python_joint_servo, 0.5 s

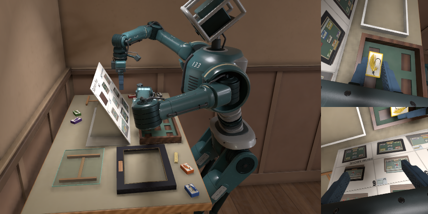R joints 120 47 -110 108 -70 86 -123, 429 -201 194, 0 0 -100, 0 100 0, 107. L joints 84 24 -99 118 -100 42 4, 316 -94 69, -7 -65 -76, -100 5 5, 29. Torso joints 351. Base. Camera 393 1145 648, -11 -91 -40, -99 11 2
right.servo_j([2.097, 0.815, -1.922, 1.880, -1.223, 1.508, -2.154])
right.gripper.move(0.107)
left.servo_j([1.460, 0.421, -1.731, 2.067, -1.751, 0.731, 0.062])
left.gripper.move(0.029)
torso.move(0.351)
base.move(0.000, 0.000, 0.000)

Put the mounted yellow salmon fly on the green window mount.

left.servo_j([1.407, 0.319, -1.738, 2.045, -1.997, 0.733, 0.280])
left.gripper.move(0.000)
